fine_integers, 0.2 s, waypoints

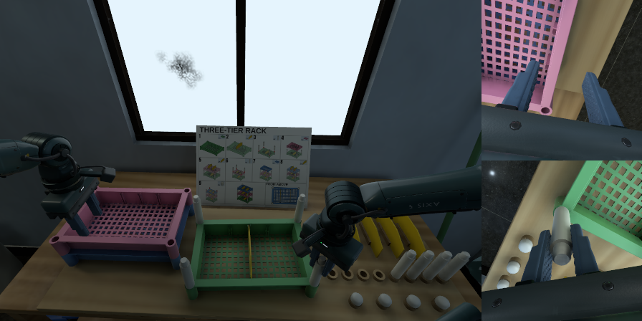R 305 -306 154, 0 0 -100, 93 36 0, 22. L 580 176 215, 1 0 -100, -92 39 -1, 50. Base. Head -22 37. Camera 108 -30 667, 75 -30 -60, -37 -93 0
30537,-30575,15400,17802,25881,-5,2158,57974,17564,21527,-17387,26127,-69,5037,0,0,0,-3761,6403

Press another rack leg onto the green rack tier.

30509,-30603,13902,17803,25888,65,0,58136,17465,21484,-17393,26140,-27,5037,3,1,0,-3756,6403
